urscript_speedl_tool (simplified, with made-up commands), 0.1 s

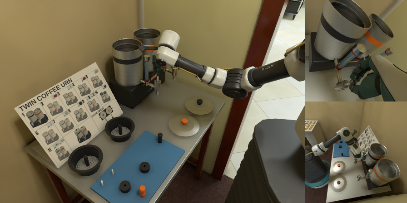R 27 585 933, 0 100 0, -23 1 97, 8, tips 15 35 125, 23 58 126, 6 58 125, -10 41 61, -22 40 55. Base. Camera 833, 0 64 77, 100 -1 0

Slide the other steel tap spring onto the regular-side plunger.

speedl(in_tool([0.000, 0.000, 0.000, 0.00, 0.00, 0.00]), a=5)
rq_move(255)
set_thumb([0.000, 0.000, 0.000])
set_index([0.000, 0.000, 0.000])
set_middle([0.000, 0.000, 0.000])
set_ring([0.000, 0.000, 0.000])
set_little([0.000, 0.000, 0.000])
set_base([0.000, 0.000, 0.00])
